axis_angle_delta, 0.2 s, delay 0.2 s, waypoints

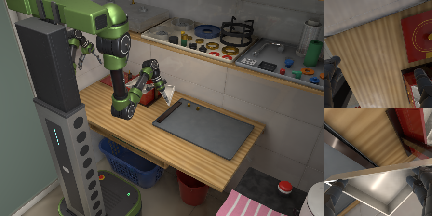R 499 -198 145, 49 5 -87, 51 80 33, 110, tips 0 -64 147, 12 68 147, -12 59 149. L 401 344 237, 0 0 -100, 91 -41 0, 126, tips 0 75 145, 12 -74 147, -12 -74 147. Base. Camera -796 -1097 1183, 66 47 -59, 57 -82 -1

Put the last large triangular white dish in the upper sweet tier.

right position: 3.4 7.1 2.6; rotation: 0.71 -0.36 -0.60 24.9; gripper: 12.6; thumb: 0.0 -3.6 -1.8; index: 0.0 0.5 -0.1; middle: 0.0 4.9 -2.6
left position: 0.0 0.0 0.0; rotation: -0.30 -0.02 -0.95 0.7
base: 0.0 0.0 0.0
